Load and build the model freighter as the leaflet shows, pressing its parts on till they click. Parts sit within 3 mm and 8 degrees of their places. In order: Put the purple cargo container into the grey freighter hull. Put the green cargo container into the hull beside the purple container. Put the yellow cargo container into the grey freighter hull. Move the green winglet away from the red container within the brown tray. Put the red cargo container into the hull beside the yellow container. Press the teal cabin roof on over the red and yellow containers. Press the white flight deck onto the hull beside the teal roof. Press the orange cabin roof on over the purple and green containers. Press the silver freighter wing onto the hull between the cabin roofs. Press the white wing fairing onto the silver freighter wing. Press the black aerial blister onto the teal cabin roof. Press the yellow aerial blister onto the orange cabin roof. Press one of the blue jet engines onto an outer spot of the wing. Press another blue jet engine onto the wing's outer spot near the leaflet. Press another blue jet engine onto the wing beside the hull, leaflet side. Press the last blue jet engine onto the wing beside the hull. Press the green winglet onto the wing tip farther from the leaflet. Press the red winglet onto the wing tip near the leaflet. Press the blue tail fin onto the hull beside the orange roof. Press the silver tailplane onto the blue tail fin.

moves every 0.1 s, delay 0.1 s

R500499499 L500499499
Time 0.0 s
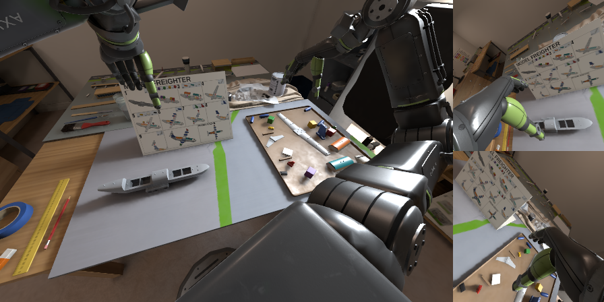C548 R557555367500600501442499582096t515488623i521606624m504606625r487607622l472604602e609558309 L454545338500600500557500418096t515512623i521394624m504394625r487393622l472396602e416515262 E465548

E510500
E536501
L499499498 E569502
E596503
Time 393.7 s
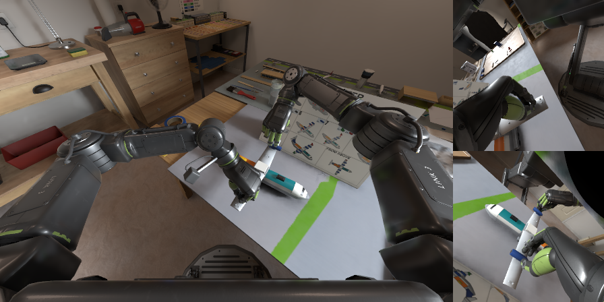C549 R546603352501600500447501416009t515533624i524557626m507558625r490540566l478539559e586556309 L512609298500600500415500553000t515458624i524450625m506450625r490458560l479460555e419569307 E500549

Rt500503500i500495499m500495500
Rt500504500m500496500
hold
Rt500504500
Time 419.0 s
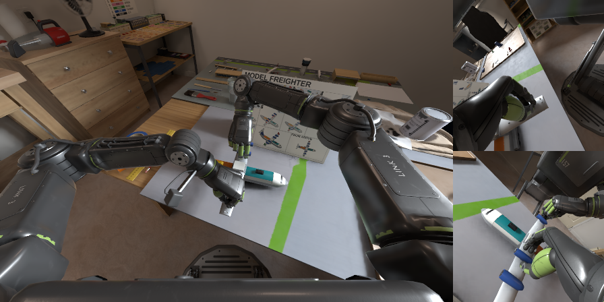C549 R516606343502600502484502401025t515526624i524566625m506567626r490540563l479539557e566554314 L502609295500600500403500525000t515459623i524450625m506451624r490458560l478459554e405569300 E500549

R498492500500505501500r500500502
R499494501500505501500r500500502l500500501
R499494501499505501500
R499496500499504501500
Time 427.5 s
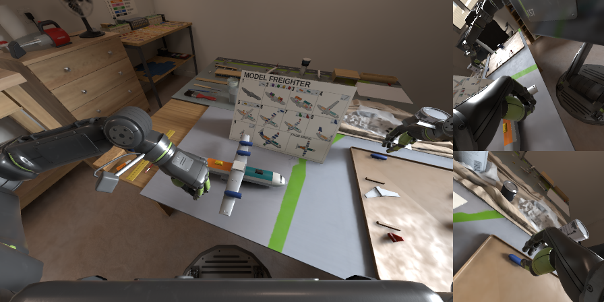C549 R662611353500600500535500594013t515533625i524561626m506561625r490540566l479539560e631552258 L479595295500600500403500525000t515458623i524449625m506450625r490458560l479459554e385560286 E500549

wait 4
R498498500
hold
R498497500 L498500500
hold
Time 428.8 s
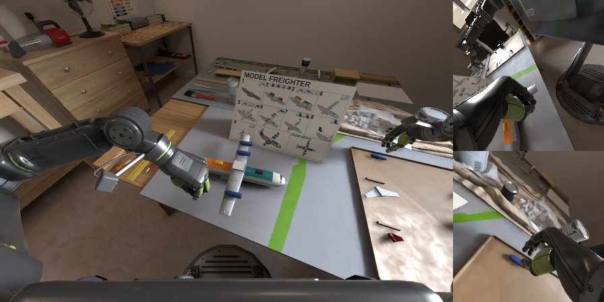C549 R662611353500600500534500594013t515533625i524561626m506561625r490540566l479539560e631552259 L479595295500600500403500525000t515458623i524449625m506450625r490458560l479459554e385560286 E500549

R497515500
R497516500500501500500
R498513499
R499509499
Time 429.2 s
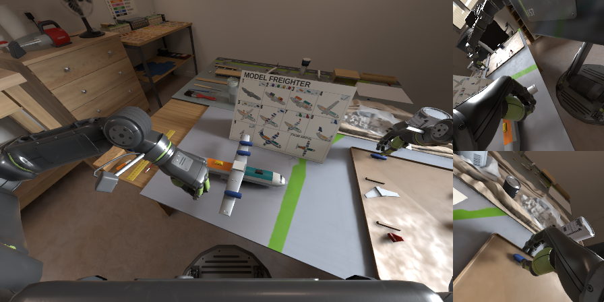C549 R661618354500600500536500593013t515533625i524561626m506561625r490540566l479539560e631554260 L479595295500600500403500525000t515458623i524449625m506450625r490458560l479459554e385560285 E500549

R500506499
R499505498
R498502495
R496500492
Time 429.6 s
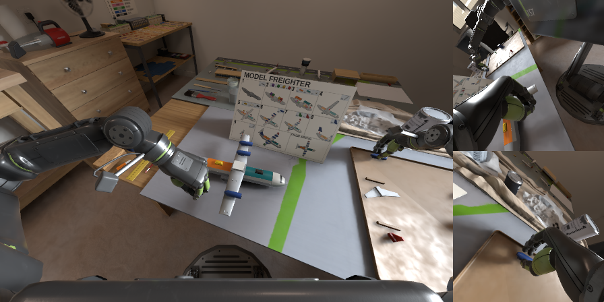C549 R661621353500600500537500593013t515533625i524561626m506561625r490540566l479539560e631555260 L479595295500600500403500525000t515458623i524449625m506450625r490458560l479459554e385560285 E500549

R495498490
R495498491
R497498495
R499498498t500497500i500503500m500502500
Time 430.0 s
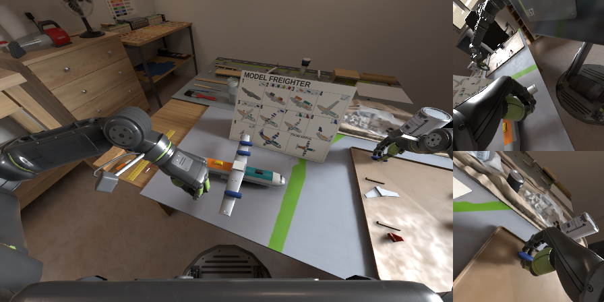C549 R659622350500600500537500593014t515533625i524561626m506562625r490540566l479539560e632554256 L479595295500600500403500525000t515458623i524449625m506450625r490458560l479459554e385560286 E500549

R499493499m500503500
R499487499t500495500i500505500m500506500
R500482500t500495500i500505500m500506500
R501480500m500503500
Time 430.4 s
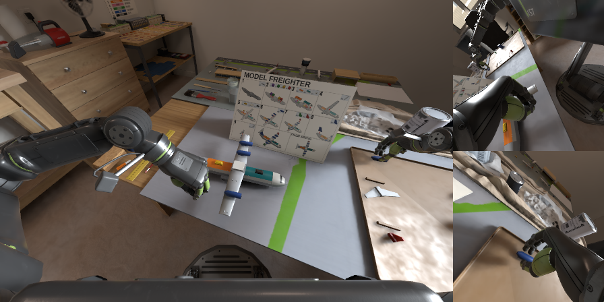C549 R659619350500600500537500593020t515529625i524564626m506565625r490540566l479539560e632554255 L479595295500600500403500525000t515458623i524449625m506450625r490458560l479459554e385560285 E500549

R502481500m500501500
R502483501
R501490500
R499495500
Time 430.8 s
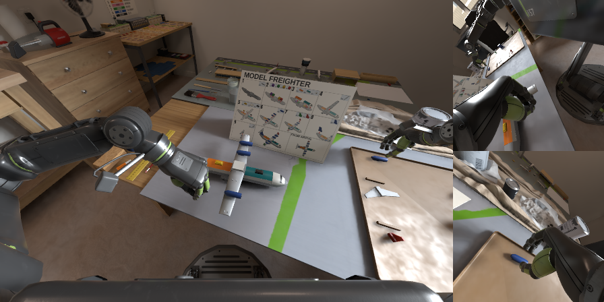C549 R660612350500600500537500593027t515526624i524568626m506568625r490540566l479539560e633553255 L479595295500600500403500525000t515458623i524449625m506450625r490458560l479459554e385560286 E500549

hold
hold
hold
R499507500500499500500e500498502
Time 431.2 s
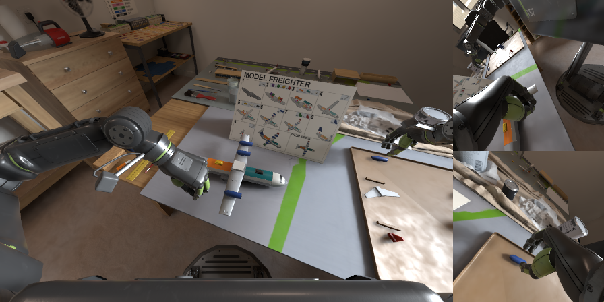C549 R660611350500600500537500593027t515526624i524568626m506568625r490540566l479539560e633553255 L479595295500600500403500525000t515458623i524449625m506450625r490458560l479459554e385560286 E500549

R500515500500497500500
R500519500500496499500
R500521499500496499500
R499517500
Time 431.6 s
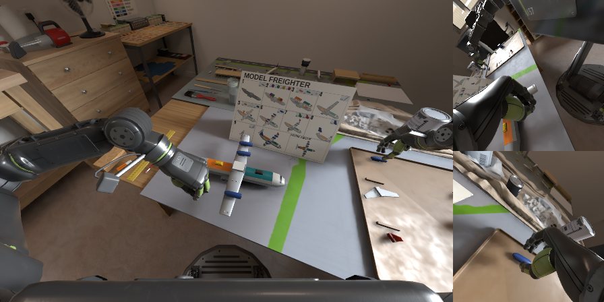C549 R660619350500600500532500595028t515526624i524568626m506568625r490540566l479539560e632553256 L479596295500600500403500525000t515458623i524449625m506450625r490458560l479459554e385560285 E500549

R499511500500499500500
R499505499
hold
hold
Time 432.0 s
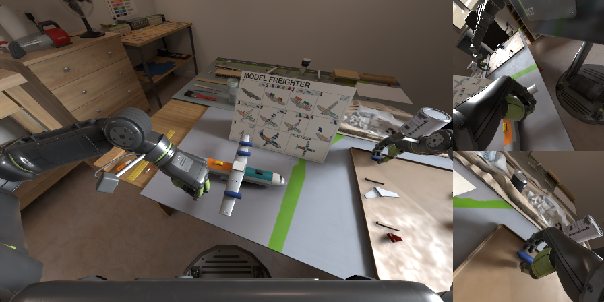C549 R660624350500600500531500595028t515526624i524568626m506568625r490540566l479539560e632555258 L479595295500600500403500525000t515458623i524449625m506450625r490458560l479459554e385560285 E500549

Rt500506500i500494500m500495500
hold
Rt500506500i500494500m500495500
Rt500505500i500494500m500495500
Rt500505500i500494500m500495500
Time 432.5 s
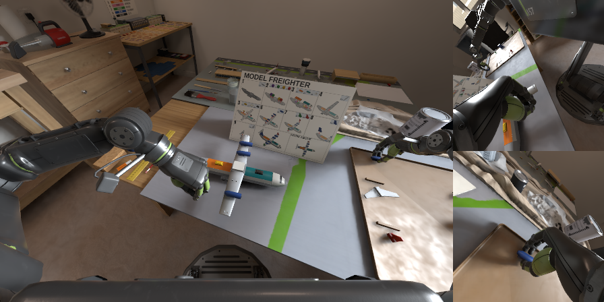C549 R660623350500600500531500595017t515531625i524562626m506563625r490540566l479539560e632555258 L479595295500600500403500525000t515458623i524449625m506450625r490458560l479459554e385560285 E500549

Rt500500499i500499500m500495500
Rt501505499i499497499m500498499
Rt501510497i499495498m500497498r500500498l500500498
Rt501515495i499493497m500496497r500500497l501500497
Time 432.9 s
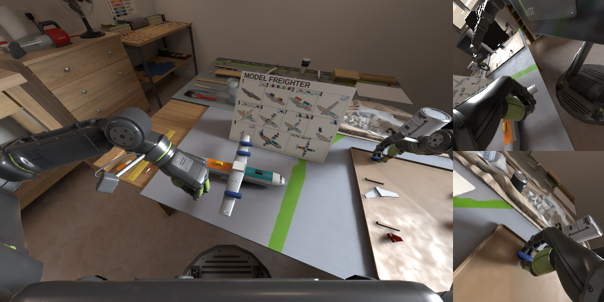C549 R660623350500600500531500595013t515532625i524560626m506560626r490540566l479539560e632555258 L479595295500600500403500525000t515458623i524449625m506450625r490458560l479459554e385560285 E500549

Rr500500497
Rt502514496i499492498m499494498r500500497l501501497
R499495500r500500497
R499491500r500500497l500500498
